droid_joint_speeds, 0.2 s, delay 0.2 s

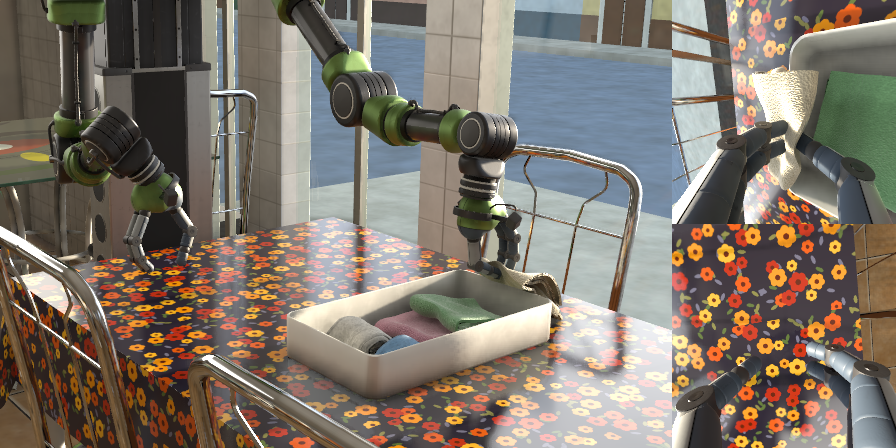R joints 11 -17 131 43 -107 91, 371 -198 878, 17 0 -98, 0 -100 0, 48, tips 0 -33 145, 12 32 146, -12 32 147. L joints 0 46 48 10 -93 91, 723 268 887, 1 50 -87, 0 -87 -50, 3, tips 0 17 144, 12 -4 146, -12 -3 146. Torso joints 625. Base. Camera 1882 -880 1391, -79 55 -26, 57 82 2

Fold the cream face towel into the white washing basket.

[0.00, 0.00, 0.00, 0.00, 0.00, 0.00, 0.62, 0.000, 0.000, 0.000, 0.000, 0.000, 0.000, 0.000, 0.000, 0.000, -0.05, 0.00, -0.02, 0.00, 0.03, 0.04, 1.00, 0.000, 0.000, 0.000, 0.000, 0.000, 0.000, 0.000, 0.000, 0.000, 0.000, 0.000, 0.000, 0.00]
